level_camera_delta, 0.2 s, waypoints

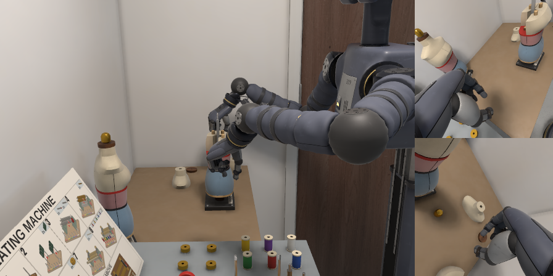R 36 482 1619, 4 97 23, -95 11 -29, 11, tips 15 28 125, 15 65 125, 6 43 74, -10 41 66, -22 39 60. L 48 418 1030, 15 97 21, 81 0 -59, 10, tips 14 -29 124, 15 -65 126, 6 -44 74, -10 -40 66, -21 -39 60. Base. Camera 680, -1 29 96, 100 3 0

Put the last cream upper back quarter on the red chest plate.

R524525537501510497499t500500500i500500500m500500499r500500500l500500500 L500500500500500500499t500500500i500500500m500500500r500500500l499500499 B500500500
